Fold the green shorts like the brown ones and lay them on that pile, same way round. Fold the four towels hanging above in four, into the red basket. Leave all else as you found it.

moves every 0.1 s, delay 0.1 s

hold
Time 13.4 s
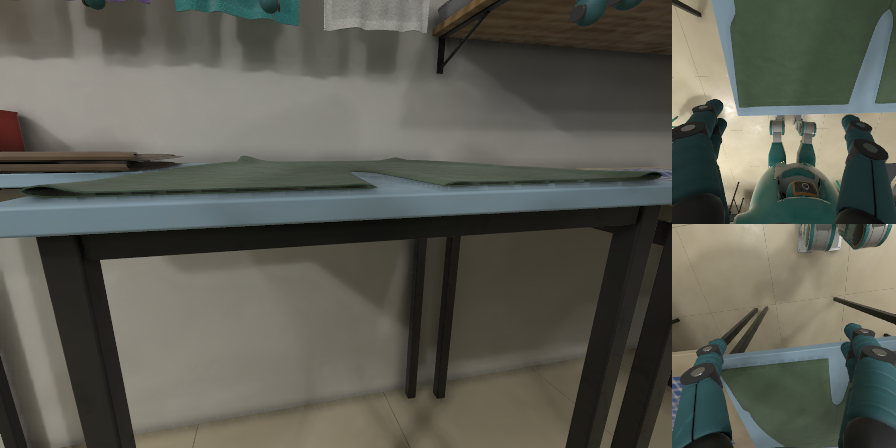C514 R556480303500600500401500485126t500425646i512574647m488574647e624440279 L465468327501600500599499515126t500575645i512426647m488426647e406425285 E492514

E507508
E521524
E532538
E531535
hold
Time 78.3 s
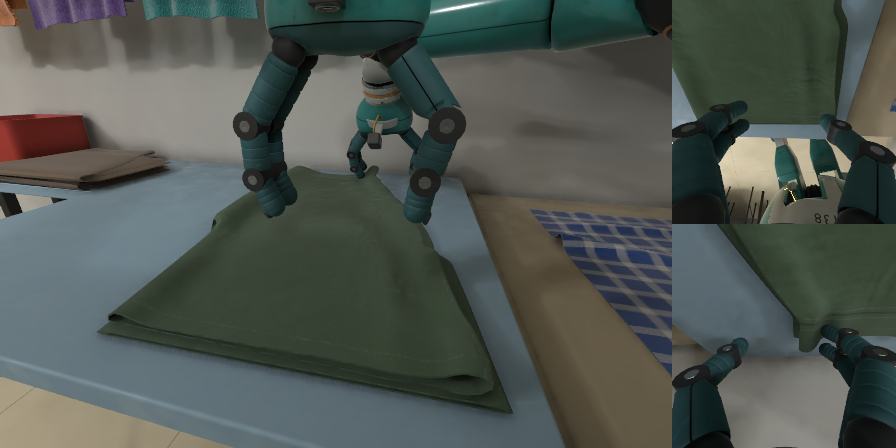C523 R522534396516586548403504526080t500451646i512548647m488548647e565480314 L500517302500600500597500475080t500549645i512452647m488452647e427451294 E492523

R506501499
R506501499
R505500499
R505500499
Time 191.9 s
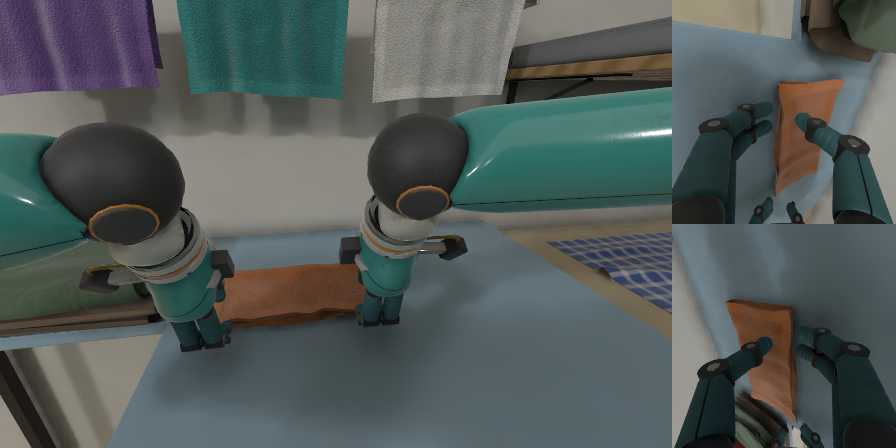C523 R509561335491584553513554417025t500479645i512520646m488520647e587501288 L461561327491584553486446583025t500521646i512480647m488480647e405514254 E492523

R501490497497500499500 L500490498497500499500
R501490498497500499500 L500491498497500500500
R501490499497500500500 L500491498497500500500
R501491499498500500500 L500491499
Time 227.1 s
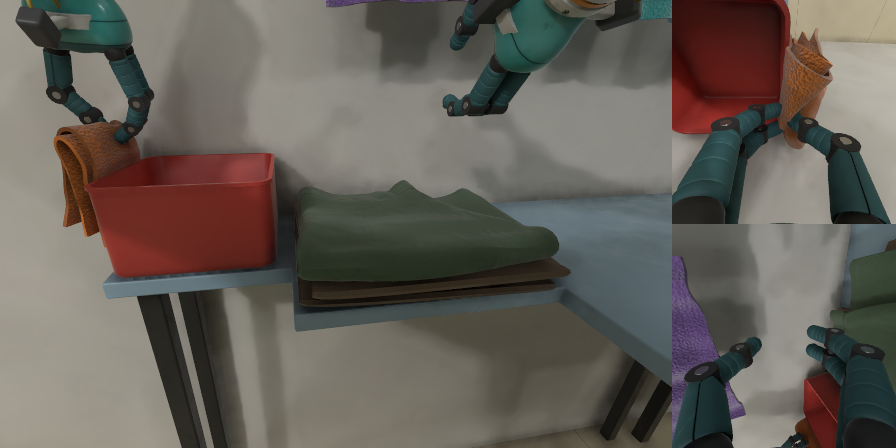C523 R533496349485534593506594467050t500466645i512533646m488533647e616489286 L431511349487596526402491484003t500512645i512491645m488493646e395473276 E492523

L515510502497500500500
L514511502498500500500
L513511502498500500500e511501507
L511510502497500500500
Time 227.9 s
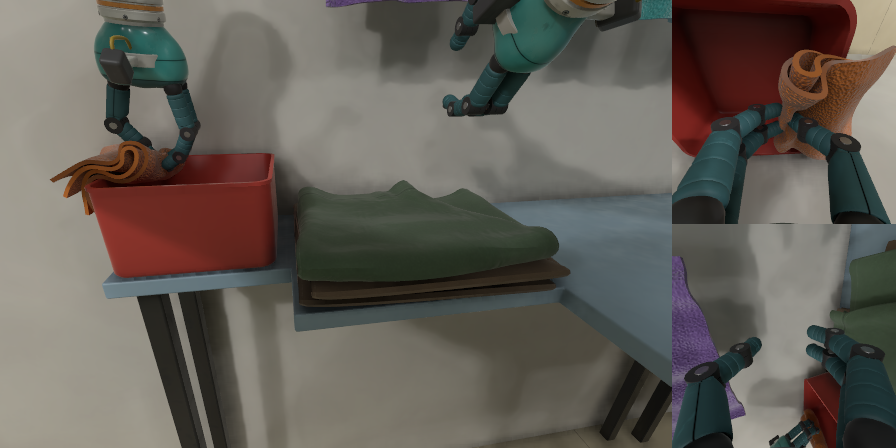C523 R533496349485534593506594467050t500466645i512533646m488533647e616489286 L442519351487597519402490484003t500512644i512491645m488493646e405476282 E492523

L504504501499500500500
hold
L500500500
hold
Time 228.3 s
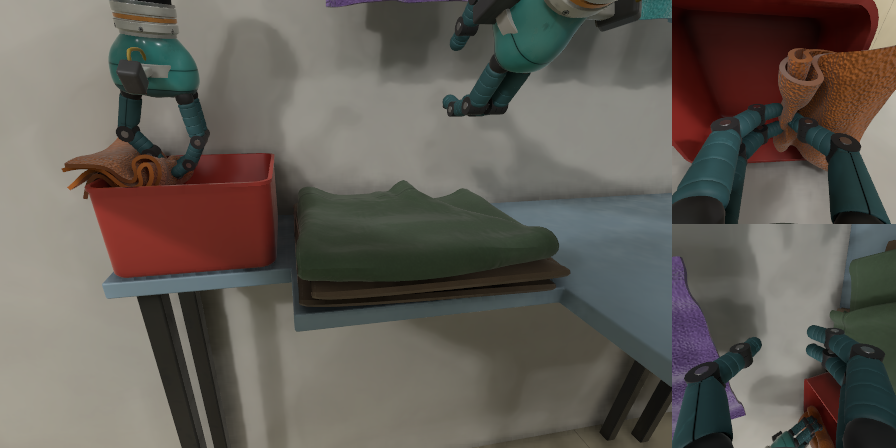C523 R533496349485534593506594467050t500466645i512533646m488533647e616489286 L443521352487598517402490484003t500512644i512491645m488493646e407477283 E492523

hold
hold
hold
hold
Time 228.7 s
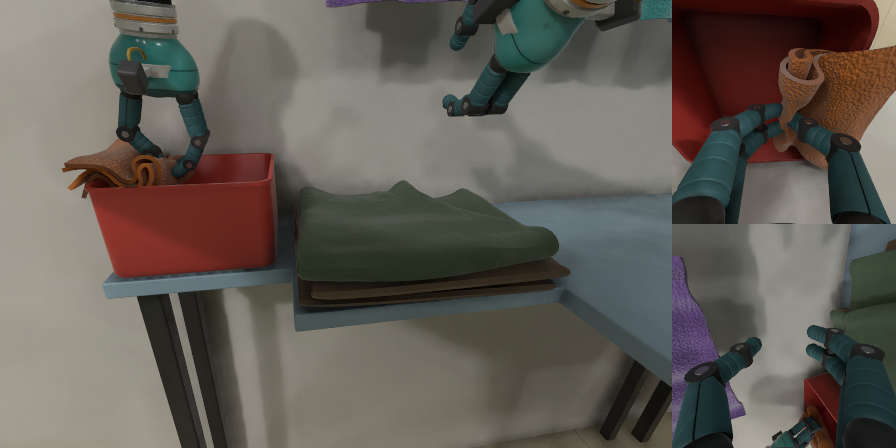C523 R533496349485534593506594467050t500466645i512533646m488533647e616489286 L444521352487598517402490484003t500512644i512491645m488493646e408477283 E492523

L503502501
L506503502499500500500
L509504502
L510505502499500501500
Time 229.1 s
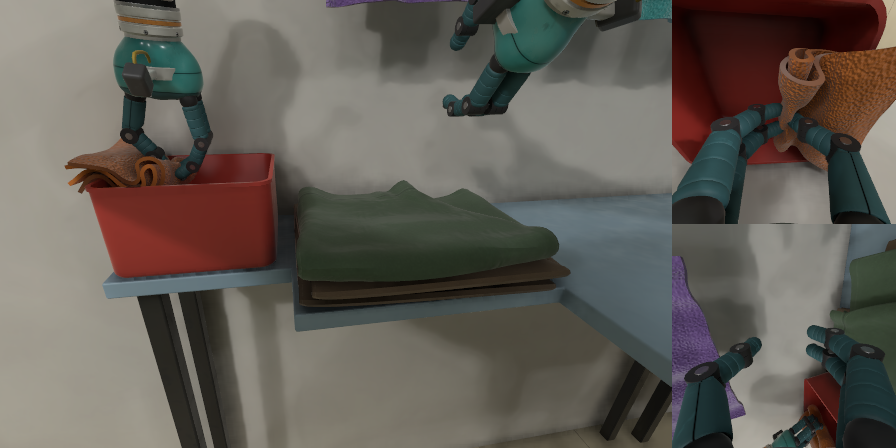C523 R533496349485534593506594467050t500466645i512533646m488533647e616489286 L445522352487598516402490483003t500512644i512491645m488493646e409477284 E492523

L510507502498500501500
L511508502
L511509502498500500500
L510509503498500500500
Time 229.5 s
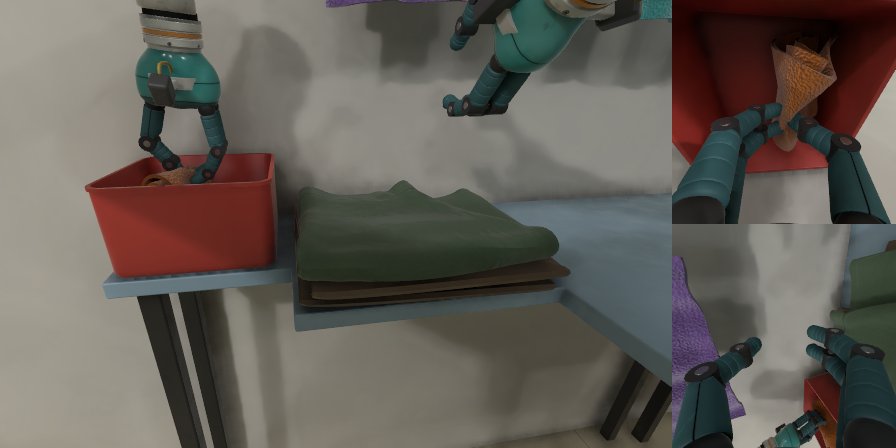C523 R533496349485534593506594467050t500466645i512533646m488533647e616489286 L449525353486598514402488484003t500512645i512491645m488493646e414478286 E492523

L510510503498500501500
L510512502497500501500
L509514502496499501500
L508514502496499500500
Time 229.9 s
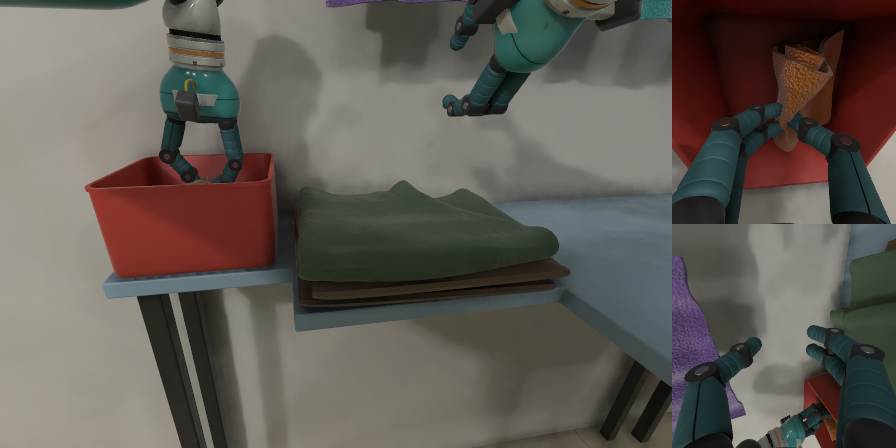C523 R533496349485534593506594467050t500466645i512533646m488533647e616489286 L454530354485598511402487484003t500512645i512491645m488493646e420480288 E492523

L507515501496500500500
L505515500497500500500
L503514500497500500500
L501513500496500500500
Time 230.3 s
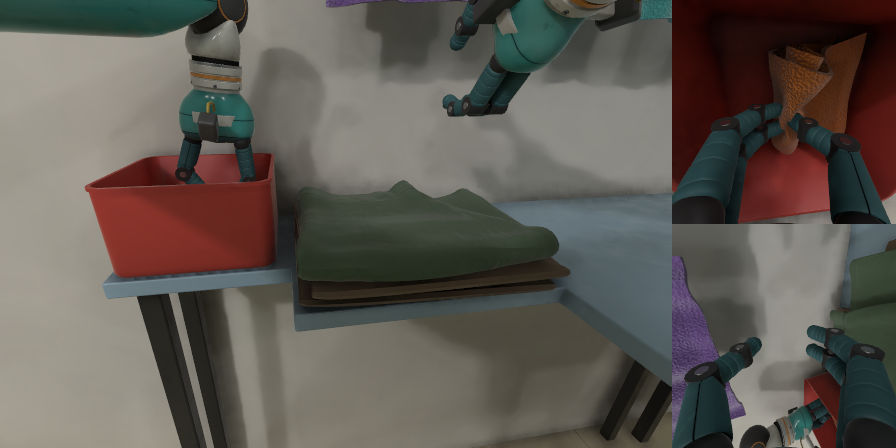C523 R533496349485534593506594467050t500466645i512533646m488533647e616489286 L456536355485599505402486484003t500512645i512491645m488493646e426482289 E492523

L500512500497499500500
L501511500497499500500
L500511500497500500500
L500510500
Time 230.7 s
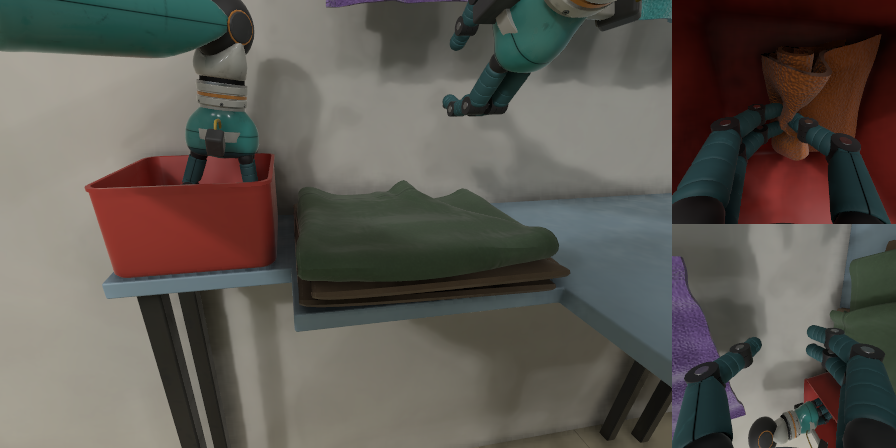C523 R533496349485534593506594467050t500466645i512533646m488533647e616489286 L457541355486599499402486483003t500512644i512491645m488493646e431483290 E492523

L500509500499500500500
hold
hold
L500501501500500500500
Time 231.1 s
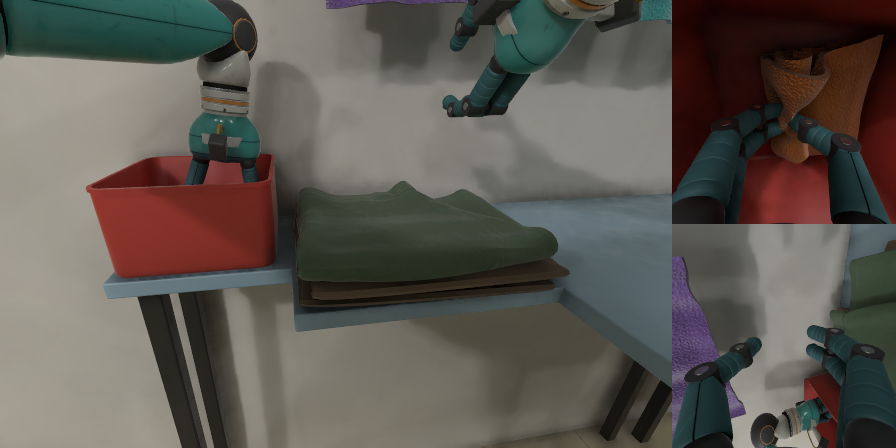C523 R533496349485534593506594467050t500466645i512533646m488533647e616490286 L457542355485599499402485484003t500512644i512491645m488493646e432483290 E492523

hold
hold
hold
hold
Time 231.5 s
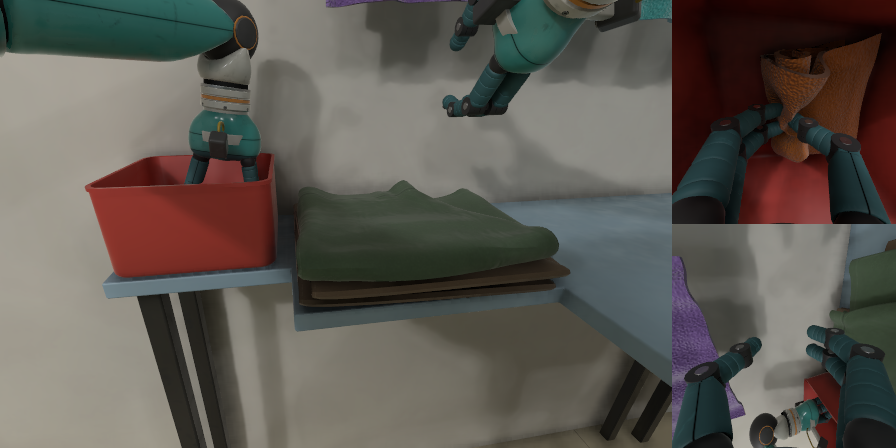C523 R533496349485534593506594467050t500466645i512533646m488533647e616490286 L457541355485599499403485483003t500512644i512491645m488493646e432483290 E492523

L500500500500500500500
hold
hold
hold
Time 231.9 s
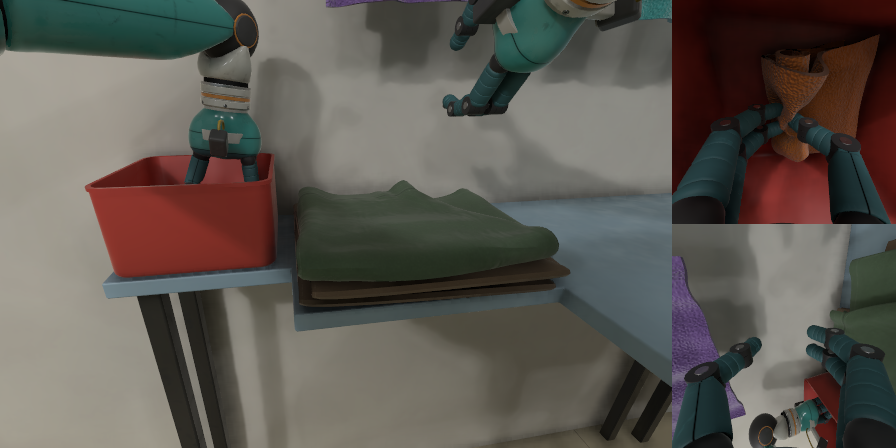C523 R533496349485534593506594467050t500466645i512533646m488533647e616489286 L457541355485599499403485483003t500512644i512491645m488493646e432483290 E492523

L500500500
hold
hold
hold
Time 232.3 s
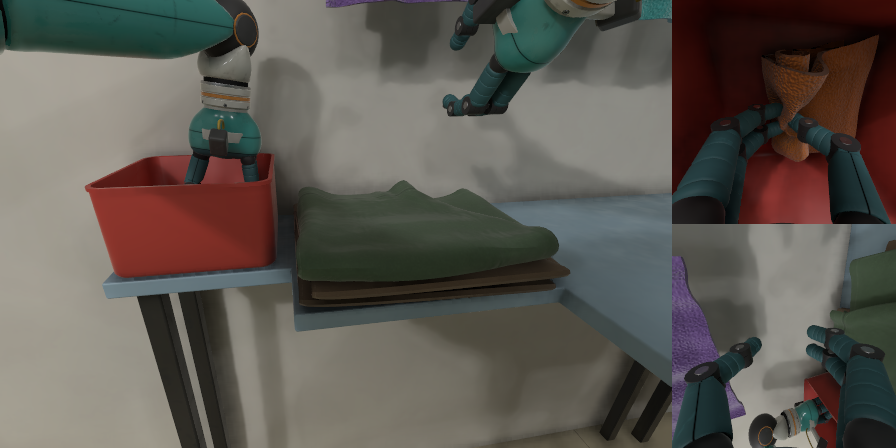C523 R533495349485534593506594467050t500466645i512533646m488533647e616489286 L457540355485599499403485483003t500512644i512491645m488493646e432483290 E492523

L499507500499500499500
L499511499498500498500t500480489i500514493m500514492
L499510499t500496497i500499498m500498498
Lt500511501i500487501m500485501
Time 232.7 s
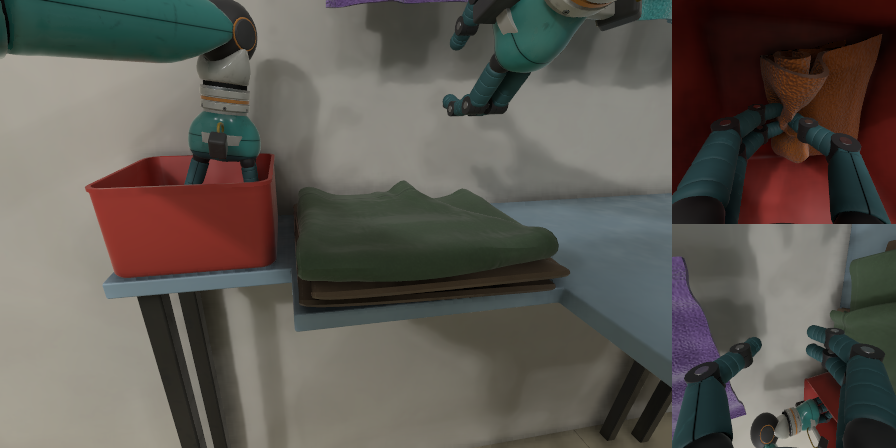C523 R533495349485533593506594467050t500466645i512533646m488533647e616490286 L457542355486599498402486483003t500512644i512491645m488493645e432483290 E492523

Lt500515502i500484502m500482502
Lt500516503i500485502m500482502
Lt500516503i500491501m500486501
Lt500514502i500497500m500495500
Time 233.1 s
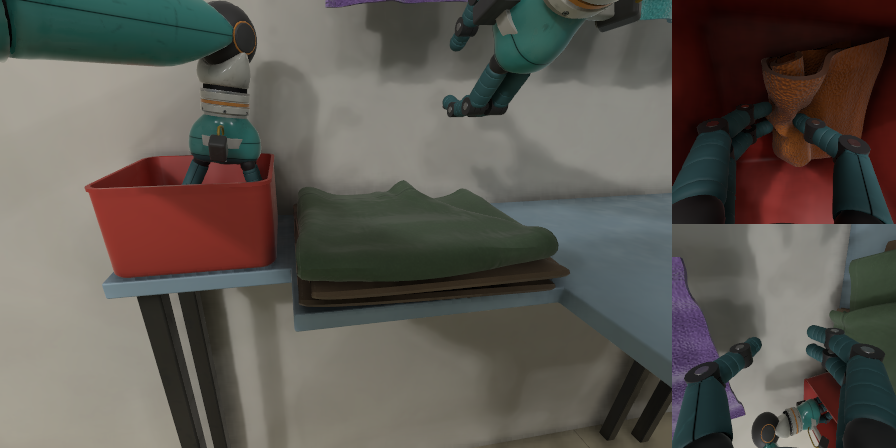C523 R533496349485534593505594467050t500466645i512533646m488533647e616490286 L457542355486599497402486484029t500521644i512475647m488475647e433484290 E492523

Lt500512502i500501500m500501500
Lm500504500
Lt500507502
Lt500505502
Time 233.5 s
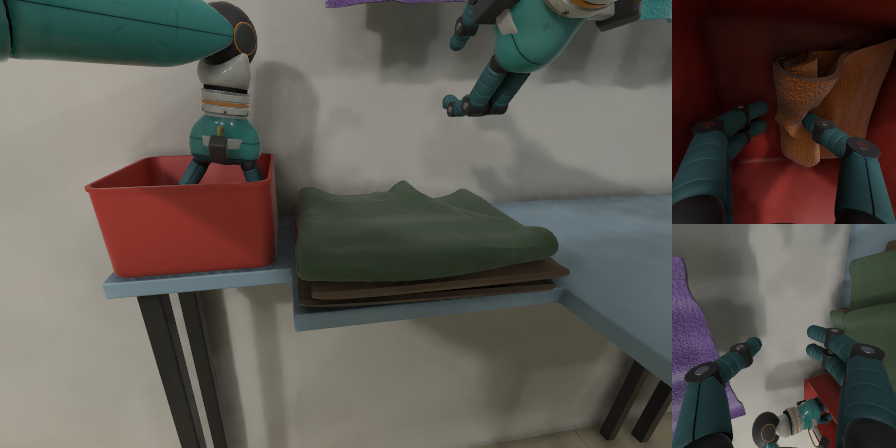C523 R533496349485534593505594467050t500466645i512533646m488533647e616490286 L457543355486599497402486484038t500529645i512475647m488474647e433484290 E492523

Lt500504502
Lt500503502
L498504500t500502502
L498501500500500498500t500502502
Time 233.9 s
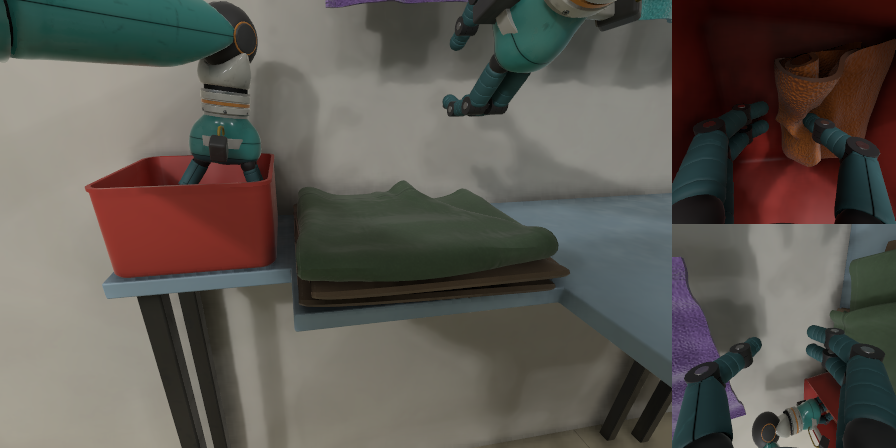C523 R533496349485534593505594467050t500466645i512533646m488533647e616490286 L457542355486599497402486484038t500530645i512475647m488475647e433484290 E492523

L499498500501500498500t500502502
L498495500502500498500t500501501
L498492500502500498500t500500501
L498489500503500497500t500499500
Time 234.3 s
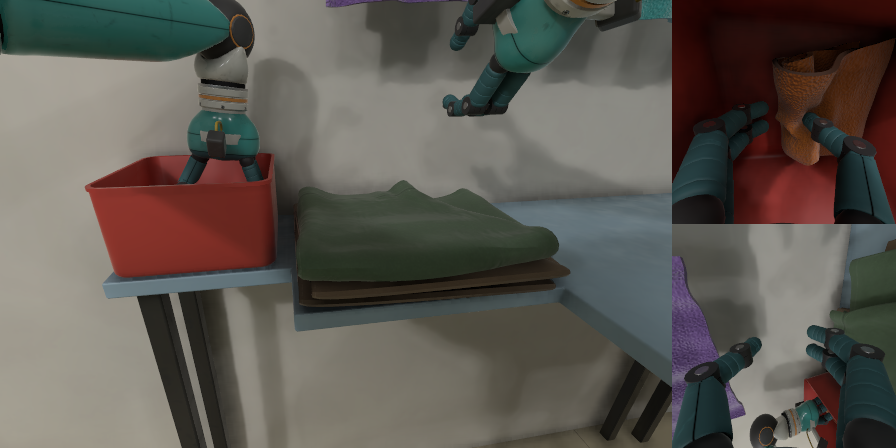C523 R533496349485534593506594467050t500466645i512533646m488533647e616489286 L457540355488599499402488484038t500530647i512475647m488475647e429483290 E492523

L499486500504500497500t500498499
L499485500504500498500t500497499
L500485500504500498500t500498499
L499486500504500498500
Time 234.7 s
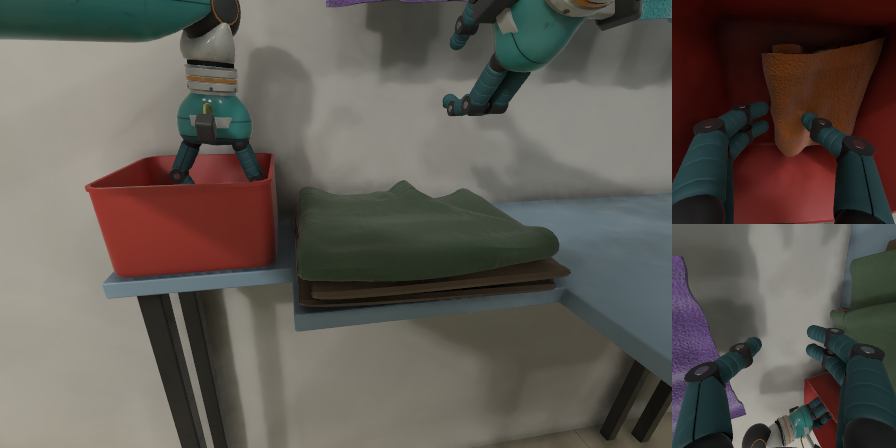C523 R533495349485533593506594467050t500466645i512533646m488533647e616489286 L457535355491599505402492483035t500527646i512475647m488475647e424482289 E492523

L498487499504500498500t500499499
L499488499503501498500
L499489500503500498500
L499490500503500499500
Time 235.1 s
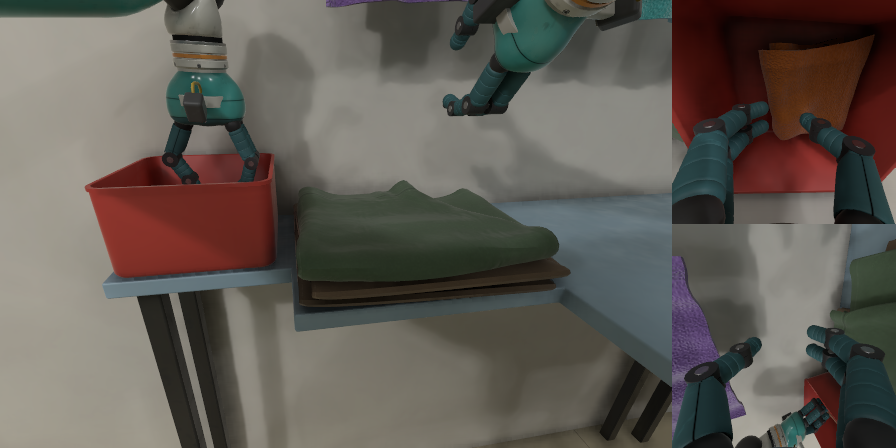C523 R533495349485534593506594467050t500466645i512533646m488533647e616489286 L456529355494599510401496484034t500526645i512475647m488475647e419481288 E492523

L499493500502500499500
L499496500
hold
hold
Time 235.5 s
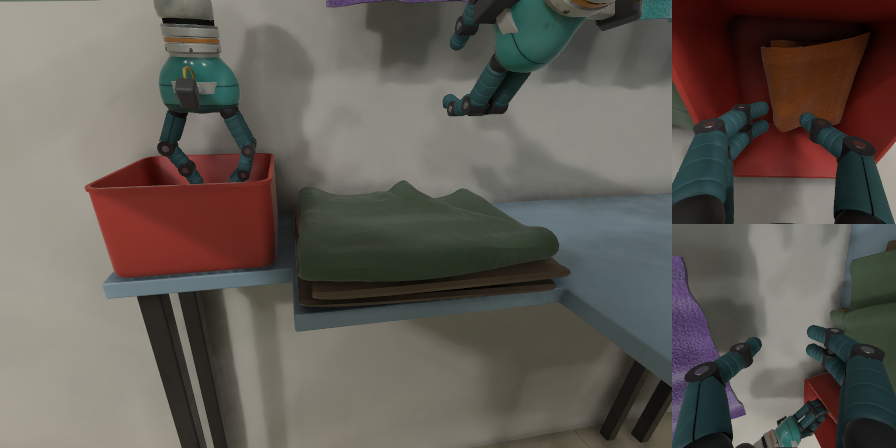C523 R533496349485534593506594467050t500466645i512533646m488533647e616489286 L456526355495599513401497483034t500526645i512475647m488475647e417480287 E492523

hold
L500494499502500500500t500508500i500492500m500492500
L499487497503500499500
L497482496504500499500
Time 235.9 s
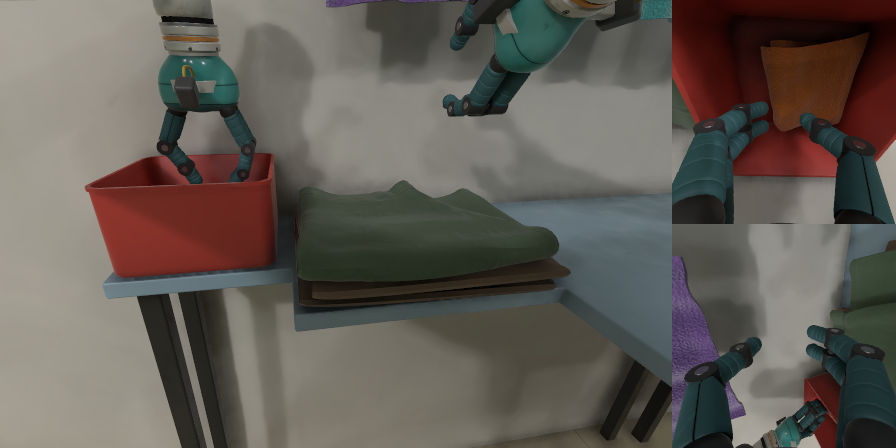C523 R533496349485534593506594467050t500466645i512533646m488533647e616489286 L456525355495599514401497483037t500528645i512474647m488474647e417480287 E492523

L497479495504500499500
L498477494504500499500
L499476494504500500500
L500477493e492488498
